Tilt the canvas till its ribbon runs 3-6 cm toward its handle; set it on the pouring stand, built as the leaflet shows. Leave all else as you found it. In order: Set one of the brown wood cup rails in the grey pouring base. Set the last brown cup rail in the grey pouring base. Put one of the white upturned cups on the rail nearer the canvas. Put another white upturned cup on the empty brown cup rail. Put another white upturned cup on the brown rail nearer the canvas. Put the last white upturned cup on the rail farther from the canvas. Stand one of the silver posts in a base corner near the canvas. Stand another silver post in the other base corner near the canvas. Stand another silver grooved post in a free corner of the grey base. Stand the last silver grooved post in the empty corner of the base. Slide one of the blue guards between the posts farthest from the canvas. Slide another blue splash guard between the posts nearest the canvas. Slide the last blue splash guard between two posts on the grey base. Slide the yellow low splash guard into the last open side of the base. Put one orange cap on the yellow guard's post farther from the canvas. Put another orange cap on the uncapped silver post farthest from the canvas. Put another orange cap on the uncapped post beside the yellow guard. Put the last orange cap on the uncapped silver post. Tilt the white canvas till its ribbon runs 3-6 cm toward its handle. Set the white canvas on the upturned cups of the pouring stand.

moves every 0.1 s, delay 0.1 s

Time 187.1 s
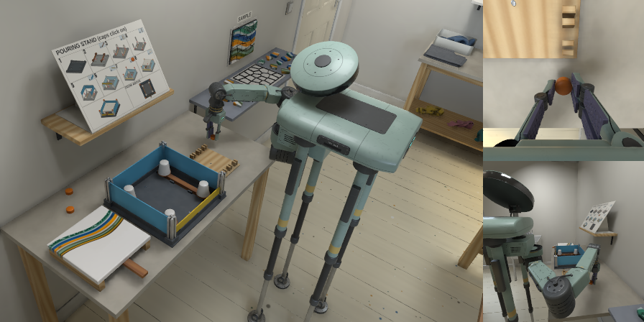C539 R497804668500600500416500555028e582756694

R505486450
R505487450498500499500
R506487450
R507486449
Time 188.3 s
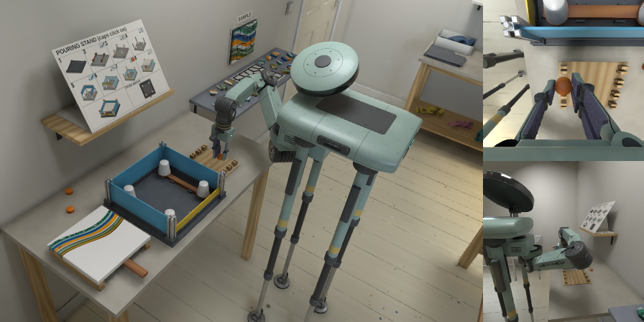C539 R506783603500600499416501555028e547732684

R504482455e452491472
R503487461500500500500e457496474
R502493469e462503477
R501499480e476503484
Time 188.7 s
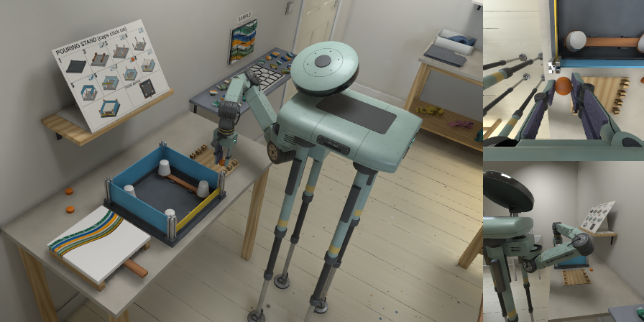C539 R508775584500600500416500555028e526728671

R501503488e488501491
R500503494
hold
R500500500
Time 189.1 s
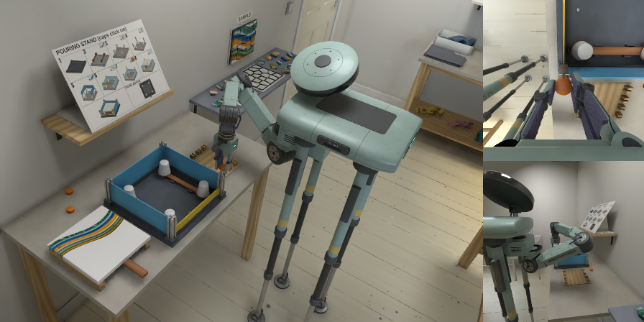C539 R508775578500600500416500555028e519729666

hold
R500501501
R500505501
R500509501500500499500
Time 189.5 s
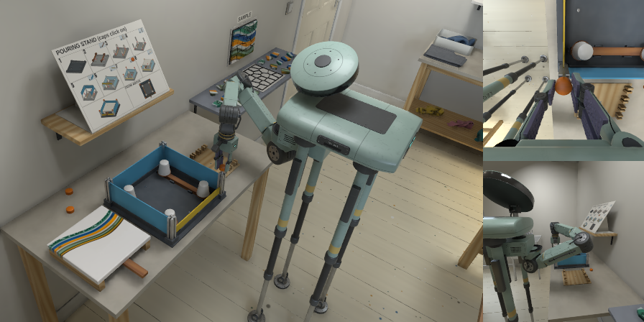C539 R508776578500600499416500555028e519729667

R500509501
R499508500
R500508500
R500507500
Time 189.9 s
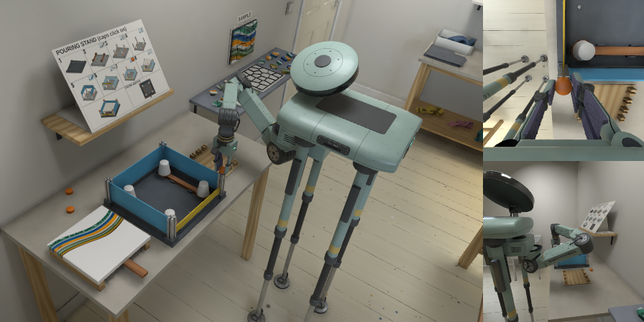C539 R508779578501600499416501555028e519730667

R500508500
R500509500
R500512500
R500515500
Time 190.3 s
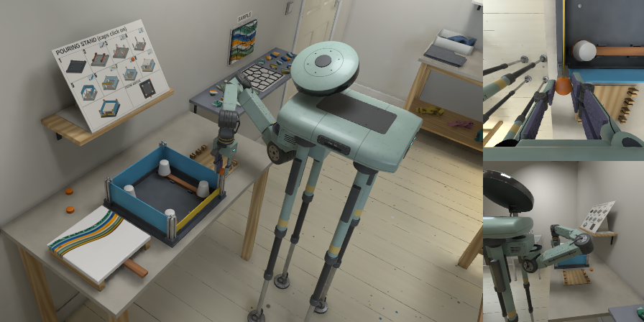C539 R508781578500600499416501555028e519731667

hold
hold
hold
hold
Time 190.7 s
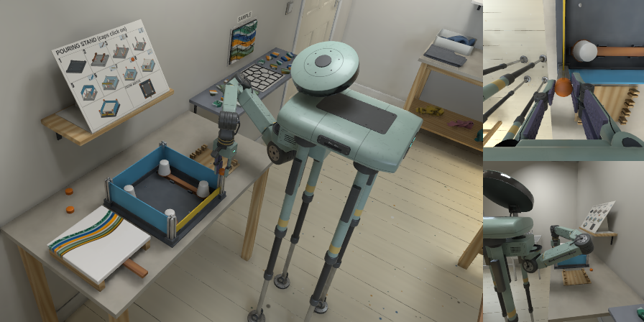C539 R508782578500600500416500554028e518731667

R500508500
R500505500
R500502500
R500499500
R500497500
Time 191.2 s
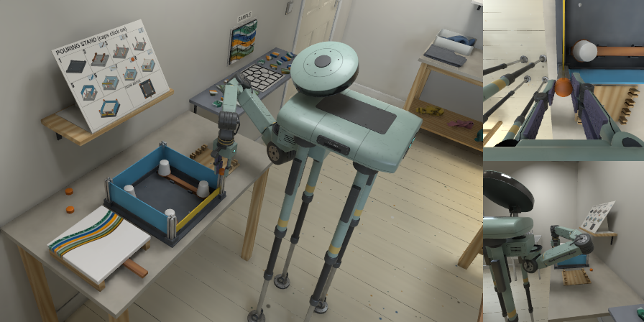C539 R508782578500600500416500555027e519731667

R500496500
R500497500
hold
hold
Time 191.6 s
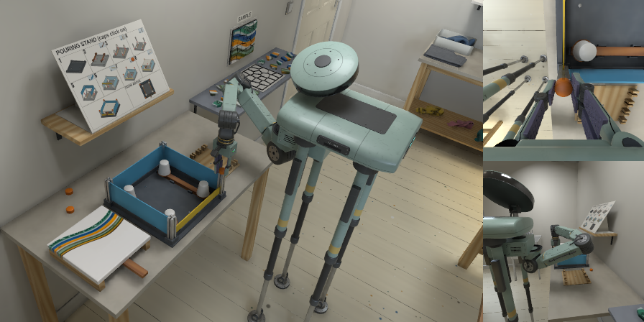C539 R508781578501600500416501555027e519731667

R500502500
R500503500
R500503500
R500502500500500500518
hold
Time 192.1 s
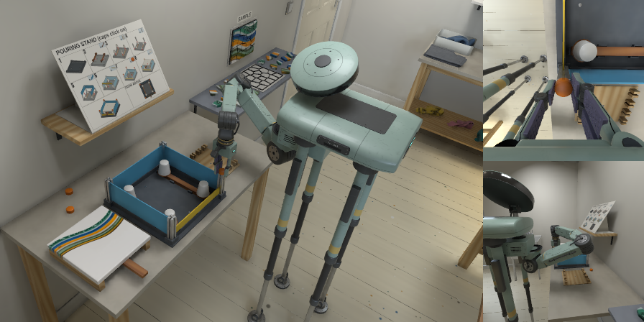C539 R508782578501600499416501555027e519731667

hold
hold
hold
hold
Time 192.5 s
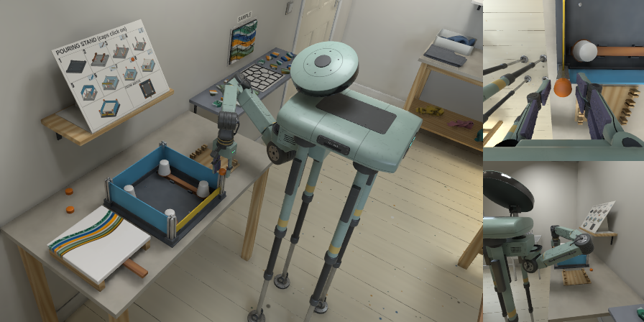C539 R508782578501600500416501555046e519731667

R500499500
R500494500
R500487500
R500480501
R499476502500499500500
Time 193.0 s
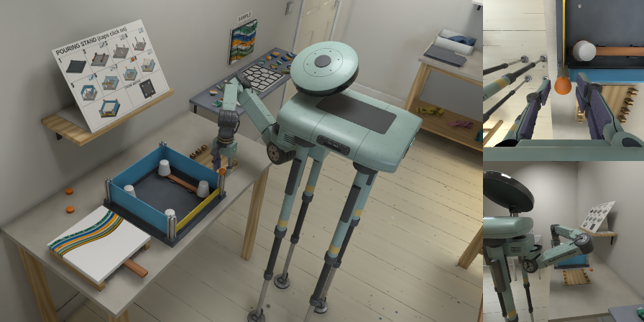C539 R508780578501600499416501555046e519730667

R495481509500495501500
R491488516501491501500
R487496523502487501500
R484501527502484502500
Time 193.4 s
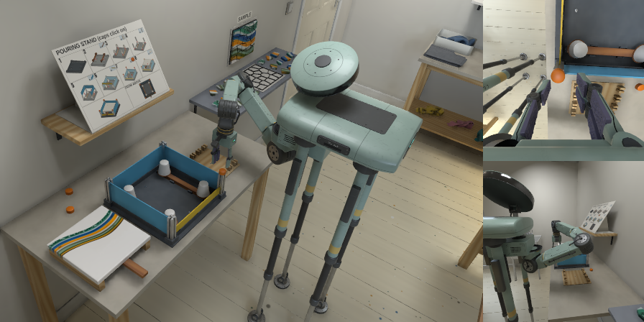C539 R506771582499600500412500548045e521731669

R482506530502482502500e513516517
R481509531503482502500e523504517
R481510531503482503500e525502516
R481511530503481503500e523504515
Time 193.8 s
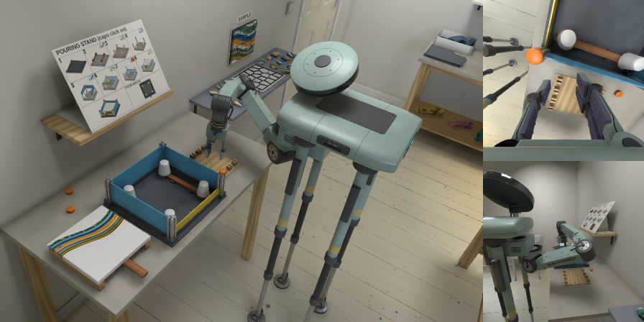C539 R498773594497600502403496525045e526737676

R480514529503482502500e519505512
R479515529504482502500e519502510
R479514527504482502500e517502509
R479515527504481502500e511509508
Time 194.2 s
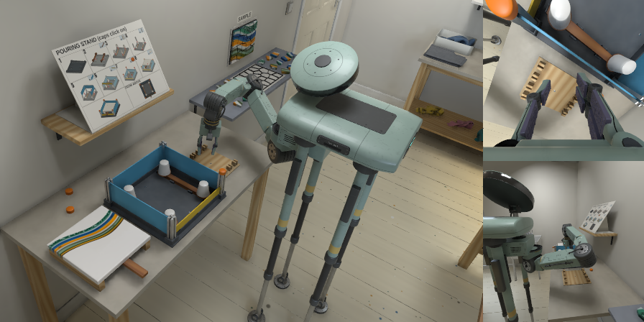C539 R489779607493600505400493497045e535739682

R478516527504481502500e508513508
R478516525504482502500e510504505
R477517524504482502500e509503504
R477517524505482502500
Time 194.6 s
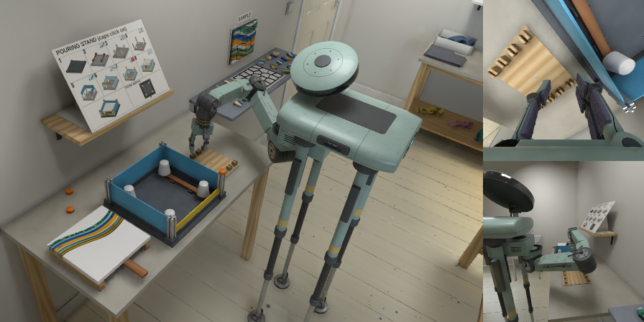C539 R479786619488599508405491469045e539742685

R475517524505482502500
R475516522505482501500
R474516521505481501500
R473516519505482501500
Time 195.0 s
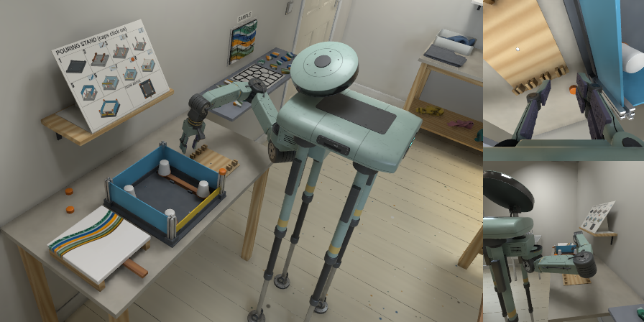C539 R468793629484598511418493444045e540747686

R472514518505483501500
R472514517505483501500
R474514514504485501500
R480515510504489500500
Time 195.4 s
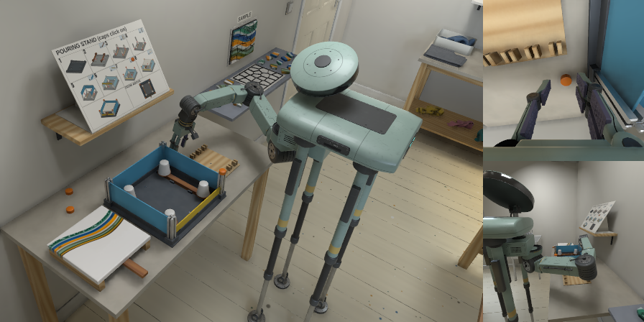C539 R456800637480597513436497423045e537752686

R487514505503493500500
R494512502
R498507501500499501500
hold
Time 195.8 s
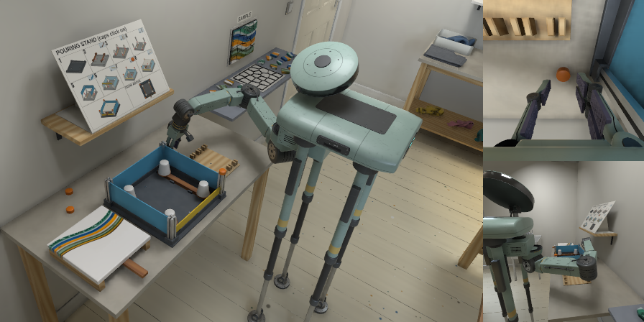C539 R450806640479597514445501417045e534755685

hold
hold
R500504500
R500508501
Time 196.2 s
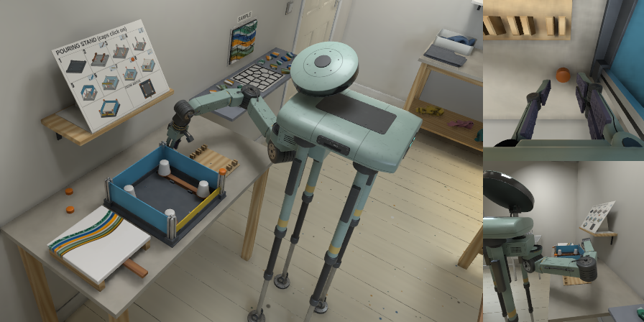C539 R450807640478597514445500416046e534755686

R500512501
R500515500
R500514499
R500509500
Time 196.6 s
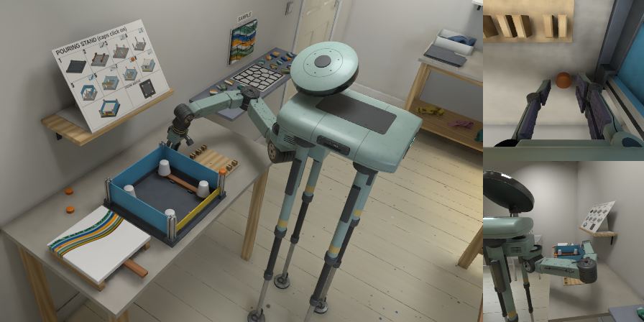C539 R450813640478597514445500416045e534757686

R500504500
hold
hold
R500500500500500500476
hold
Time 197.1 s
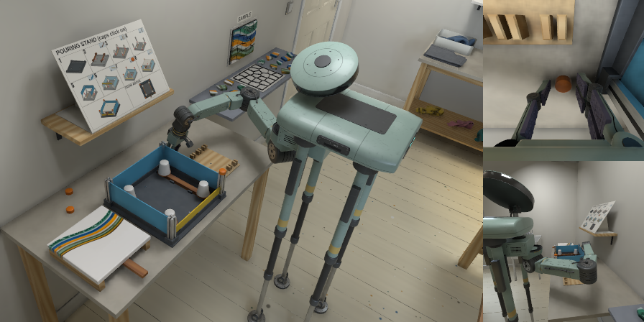C539 R449814640478597514445500416046e534758686

hold
hold
hold
hold
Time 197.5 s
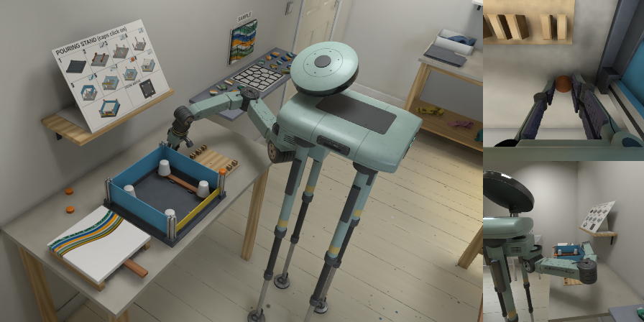C539 R449814640478597514445500416029e534758686

hold
hold
R500500500500500500490
hold
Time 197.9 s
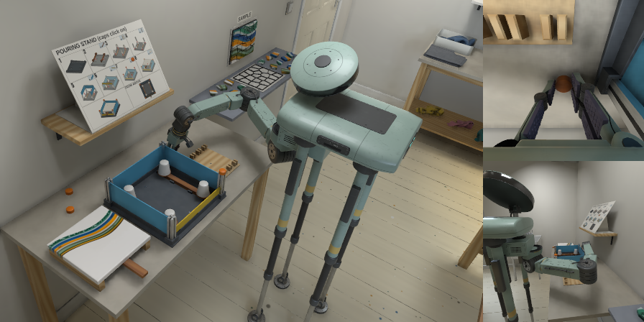C539 R449814640478597514445500416028e534758686

hold
hold
hold
R500494500
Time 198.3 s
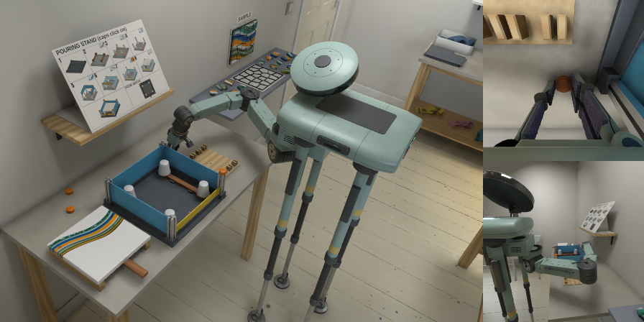C539 R449814640478597514445500416028e534758686

R500486500
R502477498
R504470496
R508462492501500501500e501482497
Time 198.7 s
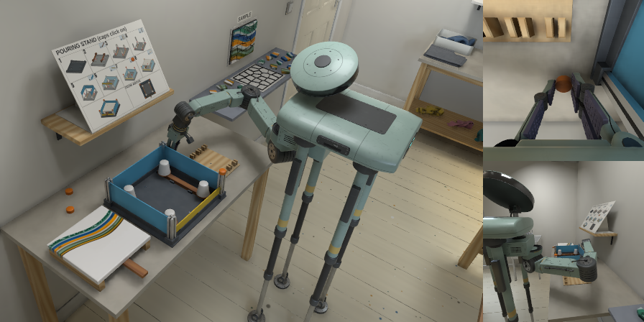C539 R450807639478597514445500416028e535755686

R511456488e501480496
R511456486501500501500
R509459485
R504464484
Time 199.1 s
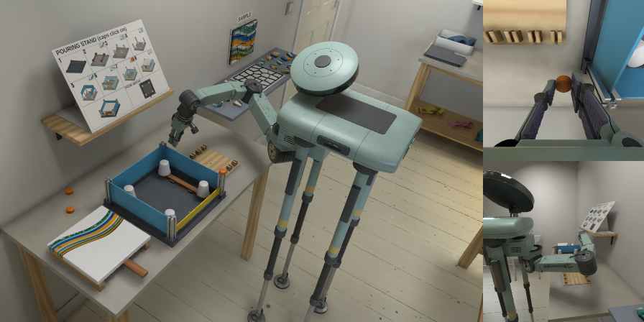C539 R455788634476596515445500416028e536747684

R496470483
R484475482
R475479481499500499500
R475486483
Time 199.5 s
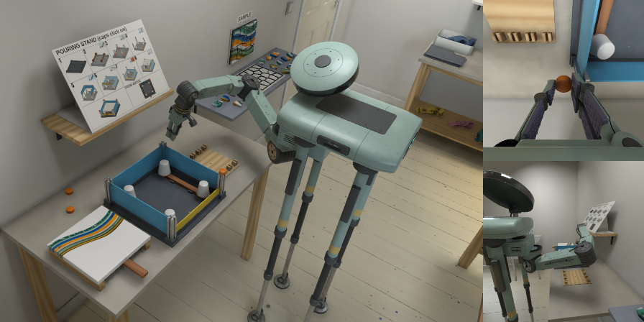C539 R451775626477596515445500416028e530738679

R478493487500500499500
R484500491
R491506496
R497506499
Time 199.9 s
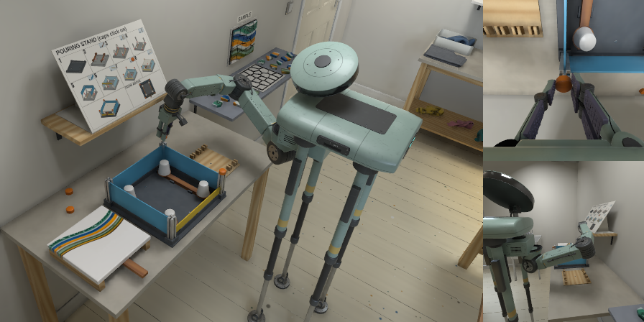C539 R443773621479597515445501416028e521735671

hold
hold
R500500500499500500500
hold
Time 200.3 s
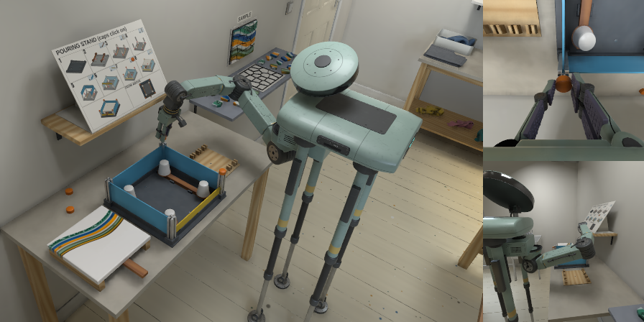C539 R442774621478597515445500416028e520736671

R500504501501500500500
R499508501502500499500
R499510500
R500509500
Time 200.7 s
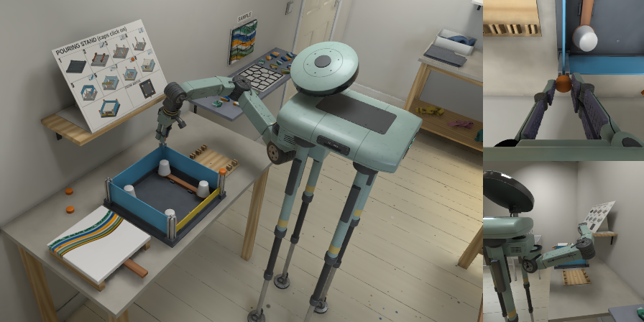C539 R442777621479597516445502416028e520737671

R501507501
R500507501
R499508500
R500509500
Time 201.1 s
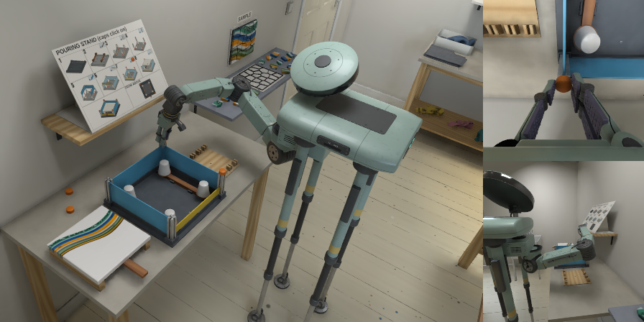C539 R442779621479596516445501416028e520738672

R500512500
R500515500
hold
hold
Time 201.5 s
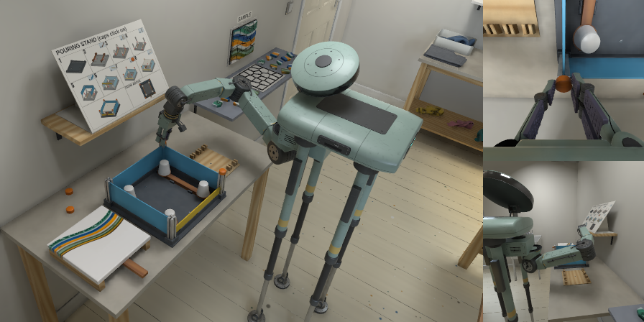C539 R442780621477596516445501416028e520739672

R499511500
R499507500
R500503500
R500499501
R500497501
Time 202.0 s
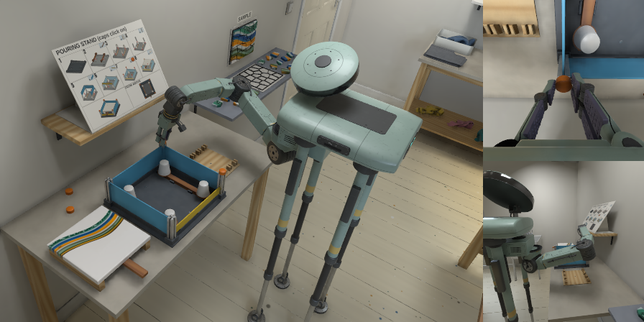C539 R442780621478596516445501416028e520738672

R500496500
R500496500
R500498500
hold
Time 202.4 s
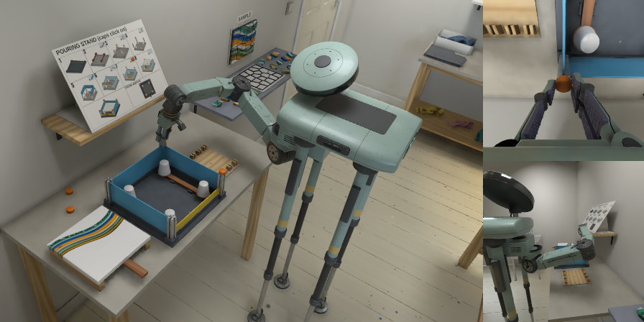C539 R442779621479597515445501416028e520738672

hold
R500502500
R500504500
hold
R500501500500500500518
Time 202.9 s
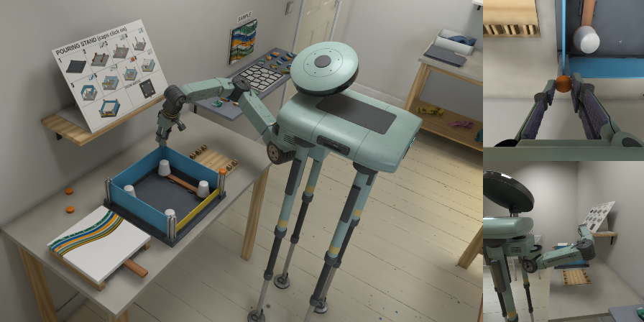C539 R442780621479597515445502416028e520738672

R500501500
hold
hold
hold
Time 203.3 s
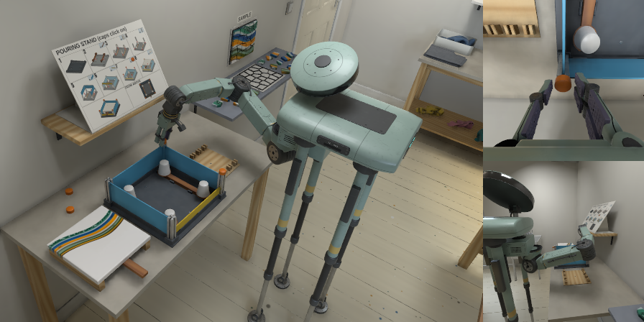C539 R442780621479597515445501416043e520738672

hold
R500499500
R501495500
R503491499
R504485498
